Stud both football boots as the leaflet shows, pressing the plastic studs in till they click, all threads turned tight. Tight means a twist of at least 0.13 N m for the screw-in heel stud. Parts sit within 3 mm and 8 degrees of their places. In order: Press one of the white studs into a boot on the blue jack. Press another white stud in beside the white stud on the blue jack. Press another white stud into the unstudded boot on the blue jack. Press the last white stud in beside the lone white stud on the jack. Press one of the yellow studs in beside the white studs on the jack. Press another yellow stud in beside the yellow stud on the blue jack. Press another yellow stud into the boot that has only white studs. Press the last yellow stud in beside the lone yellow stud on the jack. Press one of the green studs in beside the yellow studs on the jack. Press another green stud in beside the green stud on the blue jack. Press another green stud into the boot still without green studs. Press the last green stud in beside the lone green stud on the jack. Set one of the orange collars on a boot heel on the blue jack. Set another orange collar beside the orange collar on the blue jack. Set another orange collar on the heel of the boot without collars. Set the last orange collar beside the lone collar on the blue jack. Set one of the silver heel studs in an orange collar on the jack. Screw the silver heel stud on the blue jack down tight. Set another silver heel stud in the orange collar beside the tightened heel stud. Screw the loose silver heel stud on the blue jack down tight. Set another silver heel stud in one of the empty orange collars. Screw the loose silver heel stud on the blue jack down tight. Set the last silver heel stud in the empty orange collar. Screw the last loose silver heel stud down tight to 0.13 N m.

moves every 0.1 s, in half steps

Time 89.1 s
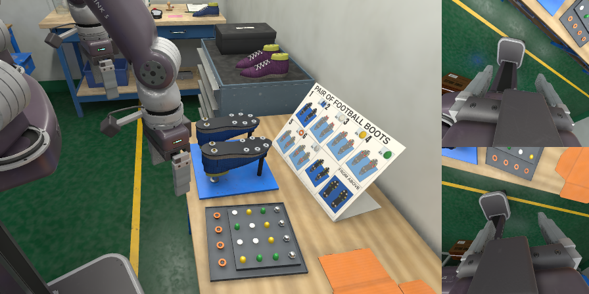C538 R476602352499600500557500418094e436488353 L428587418501600500557500418094e376484426

R498498500 L498498500
B505500504
B516500514
B531501527
B543502537
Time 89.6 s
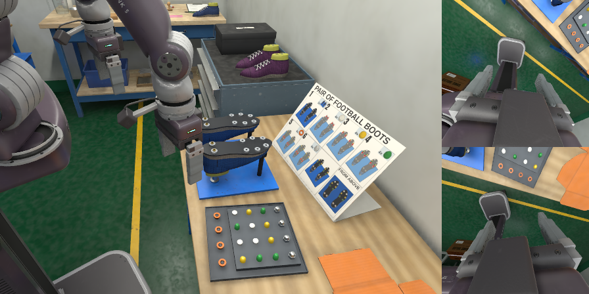C538 R484601362500600500561500421094e442488360 L432586425501600501562500421094e380484430

B551502543
B551502544
R496498502 L496500502 B545502540
B534502530
B519501517
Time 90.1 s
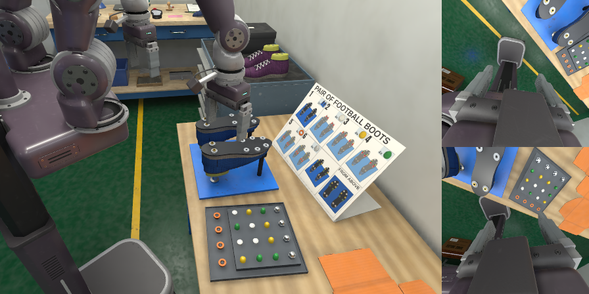C538 R506602396499600499572500430094e463488387 L445587452500600500572500431094e392483448

hold
hold
hold
hold
hold
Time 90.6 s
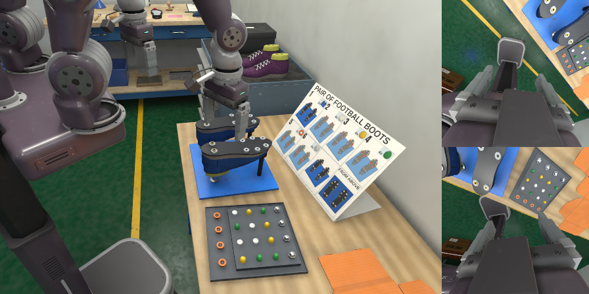C538 R504602395499600500572500431094e465488389 L444587450500600500572500431094e392484449

hold
hold
hold
hold
R498508498500504500460 L493498511500496500500
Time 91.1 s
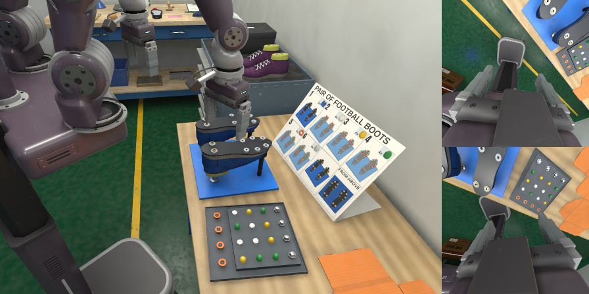C538 R505602395499600500572500430091e465488389 L444587451500600500572500431094e392484449

R502524498500510498460 L489500529500490500500
R508546497500518498460 L481500552500480500500
R511564495500524498475 L472498574500472500500
R513578491500530496500 L467498589500466500500
R513586489501534494500 L462500595502462500500
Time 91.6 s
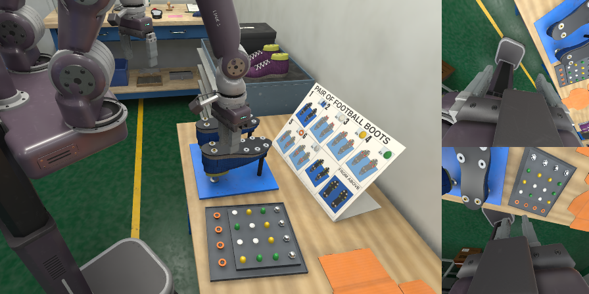C538 R508618394501600500556499417029e476496390 L438587469500600499587499450094e389483454

R513592489501534494500 L462500597502462500500
R515592490501534494500 L462498597502462500500
R515592488502536496500 L464498593502464500500
R515588488502536496500 L469498581502468500500
R515590488503534494500 L476500560502476502500
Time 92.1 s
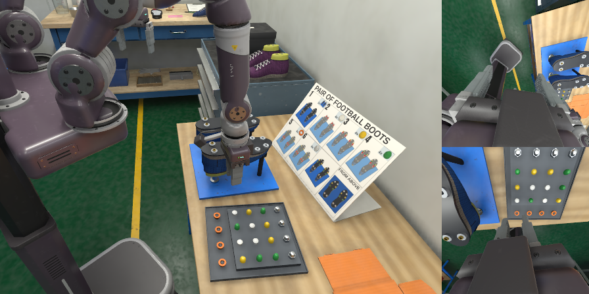C538 R513644391504600500526499403029e494516390 L430587492501600499598499480094e387483462

R515590490503532494500 L482498538504486502500
R509586491502526496500 L490498519504494500500
R505576492502518496500
R502554496500510496500
R500532500 L496498500500500500500
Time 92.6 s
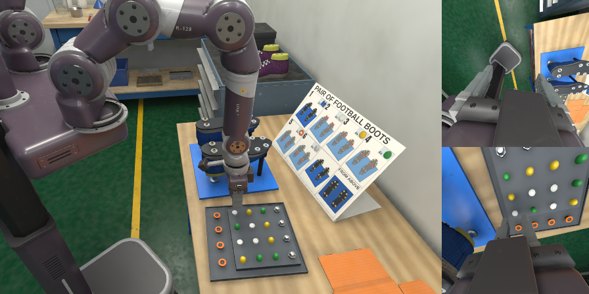C538 R515663389507600500508500400029e503536389 L428587496500600501599500485094e387484464

R496514500
hold
R498498500
hold
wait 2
R496496500
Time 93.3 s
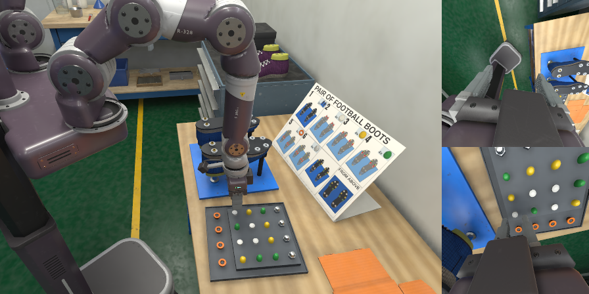C538 R515665389507600500508500400029e503538389 L428587496500600500599500485094e387484464

L494498499
hold
hold
hold
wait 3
R496508502
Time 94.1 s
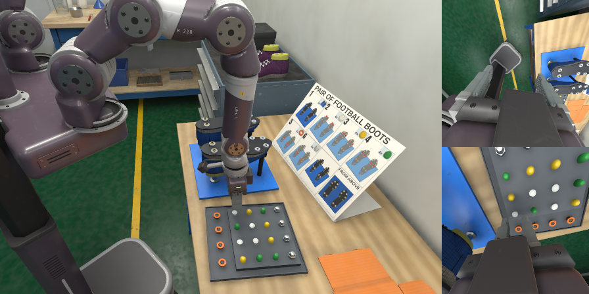C538 R515665389507600500508500400029e503538389 L428587496500600500599500485094e387483464

R496522502
R496540502
R496552502
R498544502
R496528500
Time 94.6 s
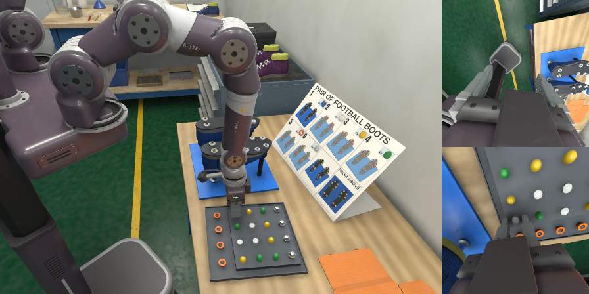C538 R515675390507600500508500400029e505548390 L428587496500600500599500485094e387483464

R496512500
hold
hold
hold
R498498500500500500471
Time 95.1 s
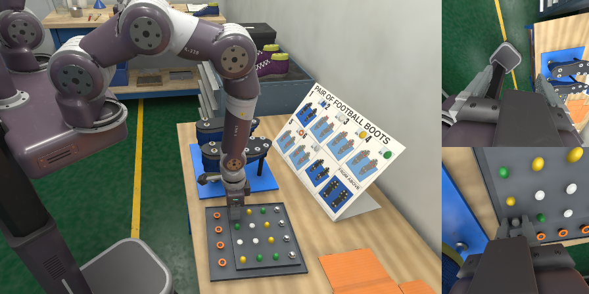C538 R515677390507600500508500400029e506550390 L428587496500600500599500485094e386483464

hold
hold
hold
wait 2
R498484500
R498468500
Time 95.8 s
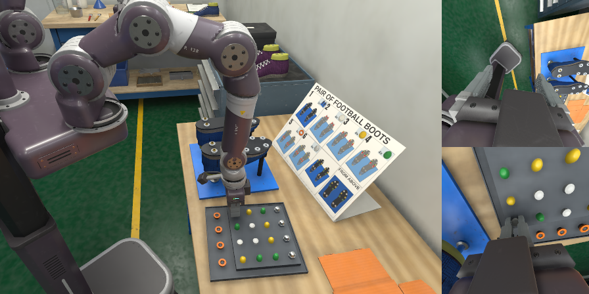C538 R515675390507600500508500400014e506549390 L428587496500600500599500485094e386483464

R499442506500498500500
R499420512500496500500
R501408526500490500500
R506404541500484502500
R507402549500482502500
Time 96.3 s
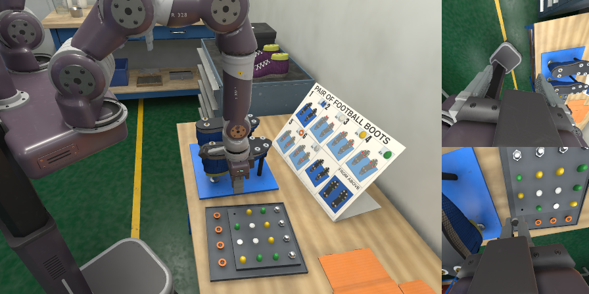C538 R516653396507600501517500401014e500529393 L428587496500600500599500485094e387483464

R509402553500482502500
R510408561500480502500
R513420572500478502500
R515442586502478500500
R518464598502478500500
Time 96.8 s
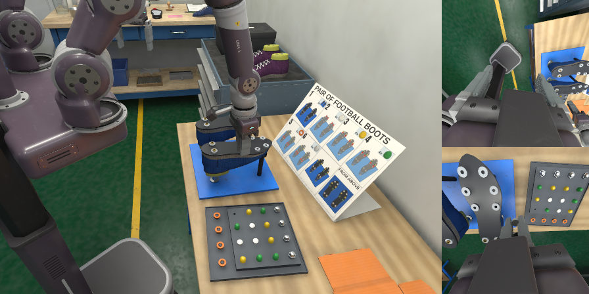C538 R520633415506600502535500406014e490512403 L428587496500600501599500485094e387483464

R521482607502478500500
R521494609502480500500
R521498609502480500500
R519498609502480500500
R519500609502482500500
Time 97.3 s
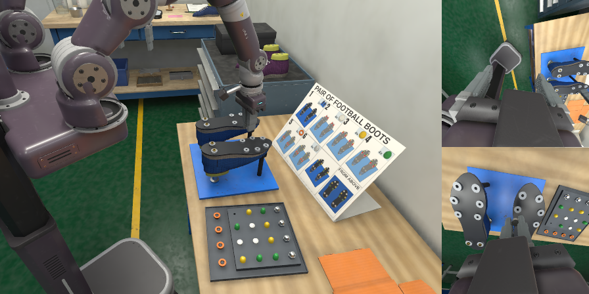C538 R526632441505600503550500414014e488518418 L428587496500600501599500485094e386483464

R519500607502482498500
R519498609502480498500
R519498609502480500500
R520500603502482500500
R517502588502484498500
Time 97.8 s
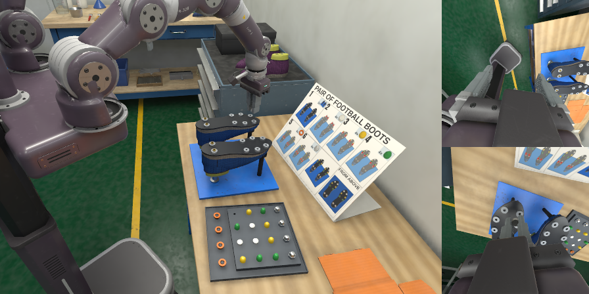C538 R533632471504600504565500424014e488531432 L428587496500600501599500485094e386483464

R510510559502488498500
R503516528
R501512510
hold
hold
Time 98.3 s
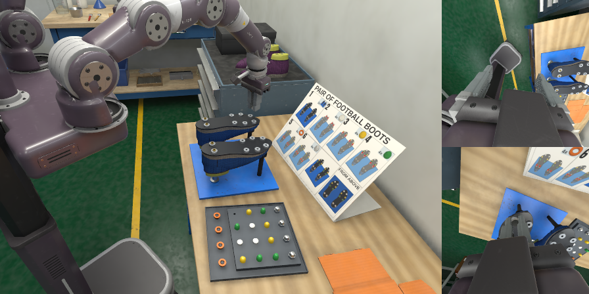C538 R534635477505600505568500427014e489539435 L428587496500600500599500485094e386483464

hold
hold
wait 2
R486502495
R479506492
R483514494
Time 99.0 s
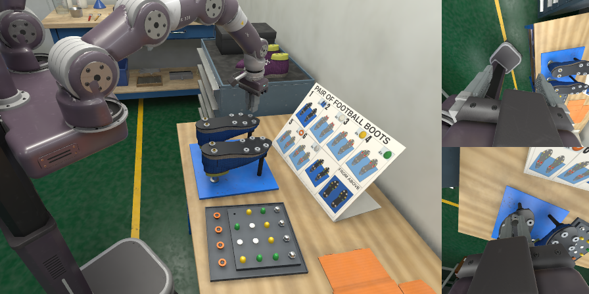C538 R532636477505600505568500427014e488537436 L428587496500600500599500485094e386483464

R492522497
R498520498
R498514498
R498508498
R498506500
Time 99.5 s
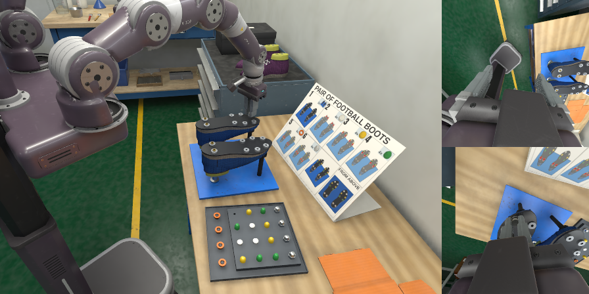C538 R532641476505600505568500427014e488540436 L428587496500600500599500485094e386483464

R498502500
hold
hold
R498508498
R498516498
R498524498
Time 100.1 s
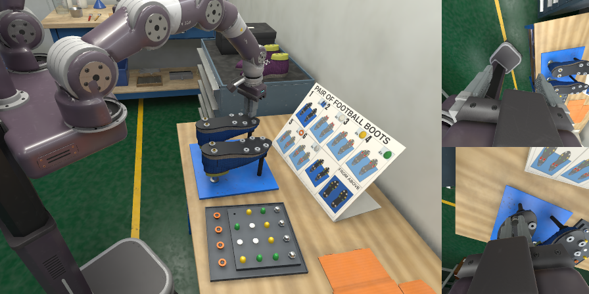C538 R532641477505600505568500427014e489541436 L427587496501600500599500485094e386483464

R498530498
R498532498
hold
hold
R498512500
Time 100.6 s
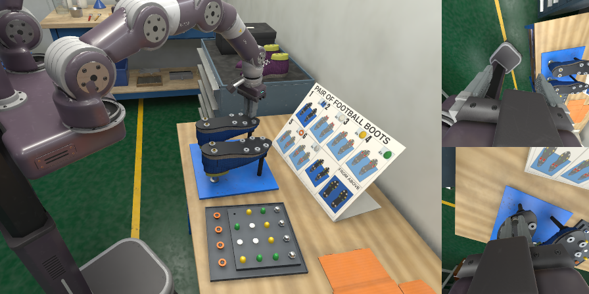C538 R532641476506600506568500427014e489542436 L427587495501600501599499485094e387483464

R498496500
R498492500
hold
hold
R498492500
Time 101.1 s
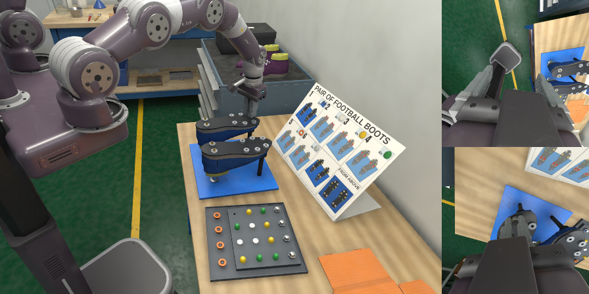C538 R532641476505600505568500427014e488541436 L428587496500600500599500485094e386483464

R498492500502500500515
hold
hold
hold
R498498498
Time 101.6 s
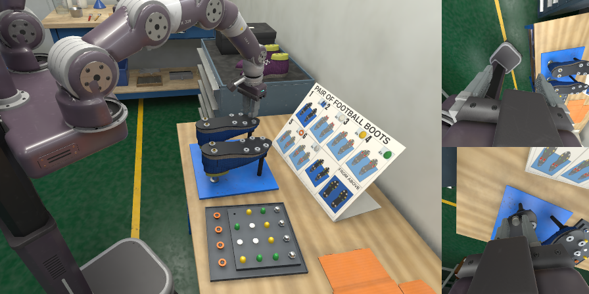C538 R532640477505600506568501427029e488540436 L428587496500600500599500485094e386483464

R498486498
R499474492
R496468465498504500500
R495470433498510500500
R496480407498512502500
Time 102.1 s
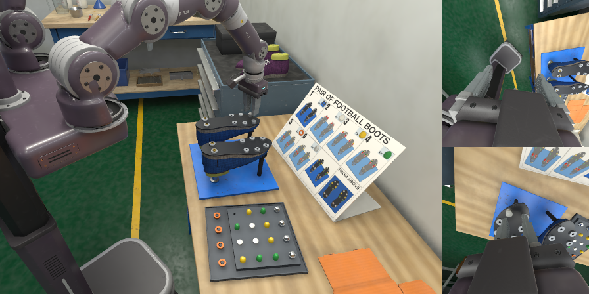C538 R531635470505600505566500425029e488532432 L428587496500600500599500485094e386483464

R495492393498514502500
R496498387498516502500
R495498389498516502500
R495498389498516502500
R496498387498518502500
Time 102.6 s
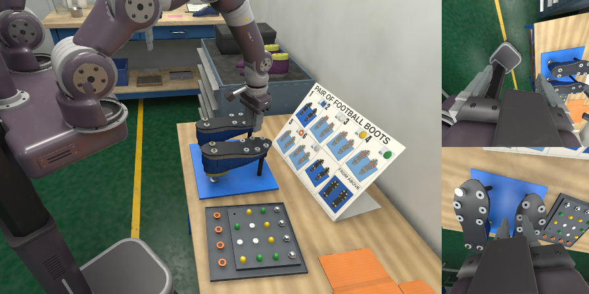C538 R530634441504600504555501416029e491521417 L428587496500600500599500485094e386483464

R496498387496516502500
R494500387496516504500
R493510389498516504500e522490444 Le502502500
R495522391498518502500
R496540399498518502500
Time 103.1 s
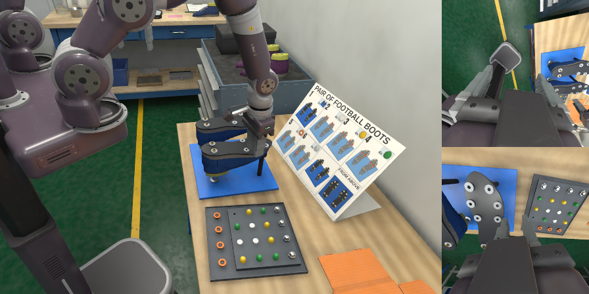C538 R529636411502600502541501409029e495517401 L428587496500600500599500485094e386484464

R496554405498518502500
R495564413498516502500
R495574415498516502500
R496576419498516500500
R494576423498516500500
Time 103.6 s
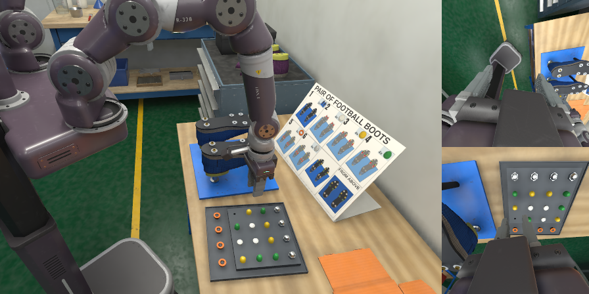C538 R528654388500600501527501404029e504530387 L428587496500600500599500485094e386484464

R495576435498514500500
R497572453498510500500
R497558474
R497538490
R498518498
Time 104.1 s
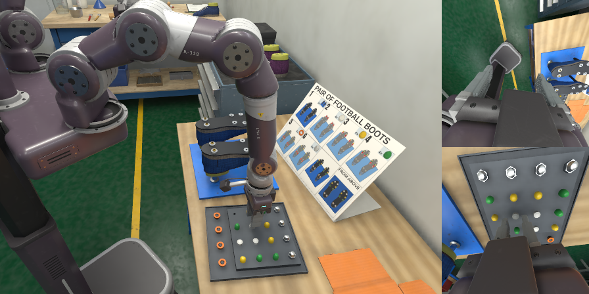C538 R527670378500600500520501402029e508546379 L428587496500600500599500485094e386484464

hold
hold
hold
hold
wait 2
R496510500
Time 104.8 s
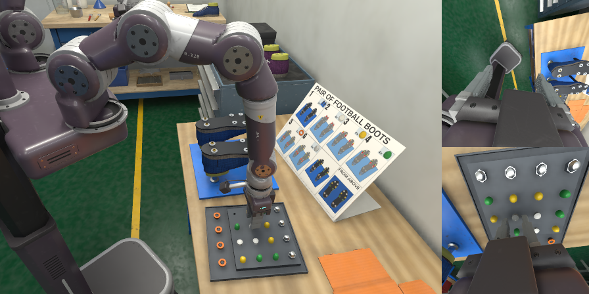C538 R527671378500600500520500402029e508546379 L428587496500600500599500485094e386484464

R496520500
R496526500
R498524500
hold
R498502500
